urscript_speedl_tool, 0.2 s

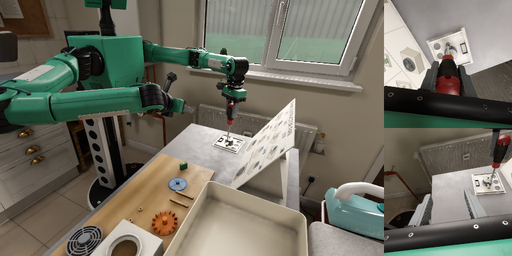R -38 291 719, 39 46 80, 90 -1 -44, 56. L 187 345 798, 0 100 -1, -48 1 88, 33. Base. Camera 525, 1 47 88, 100 -3 0

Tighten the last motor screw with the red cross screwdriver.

speedl(in_tool([0.000, 0.000, 0.000, 0.00, 0.00, 0.00]), a=5) # right
rq_move(124) # right
speedl(in_tool([-0.003, -0.001, 0.000, 0.00, 0.00, 2.10]), a=5) # left
rq_move(255) # left
set_base([0.000, 0.000, 0.00])
